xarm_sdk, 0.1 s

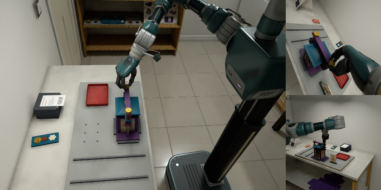R 496 -166 235, -1 0 -100, 88 48 -1, 16, tips 15 32 123, 24 62 125, 5 64 125, -10 42 56, -22 42 51. Base. Camera 609 552 916, -18 -68 -71, -98 20 6
arm.set_servo_cartesian([495.7, -166.4, 234.8, -179.7, -0.3, 118.6])
arm.set_gripper_position(144)
arm.move_thumb(14.9, 31.6, 123.3)
arm.move_index(24.1, 61.7, 124.9)
arm.move_middle(5.2, 64.1, 125.3)
arm.move_ring(-9.8, 42.2, 56.0)
arm.move_little(-21.9, 41.6, 51.1)
base.move(0.0, 0.0, 0.0)

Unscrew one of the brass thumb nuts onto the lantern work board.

arm.set_servo_cartesian([495.0, -165.9, 233.4, -179.8, -1.1, 134.6])
arm.set_gripper_position(11)
arm.move_thumb(13.9, 56.7, 114.3)
arm.move_index(22.0, 49.4, 120.0)
arm.move_middle(5.5, 48.3, 118.2)
arm.move_ring(-10.2, 43.6, 55.4)
arm.move_little(-21.5, 41.6, 51.1)
base.move(-0.1, 0.0, 0.0)
